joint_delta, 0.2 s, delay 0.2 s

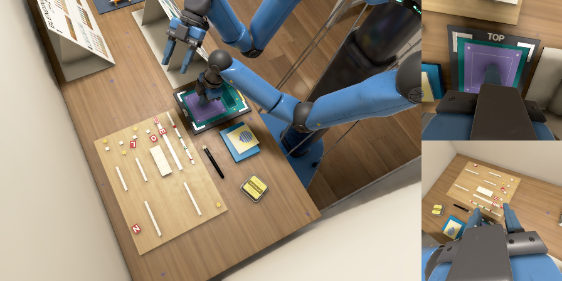R joints 15 9 142 39 -111 -24, 485 -192 266, 61 44 -66, 59 -81 0, 50. L joints -54 19 92 -10 -103 49, 398 -159 32, 21 -1 -98, -4 -100 0, 0. Torso joints 663. Base. Camera 686 328 1022, -23 -32 -92, -89 45 6

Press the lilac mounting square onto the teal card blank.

R501500498500501500500 L501498487501515502501 B500500500
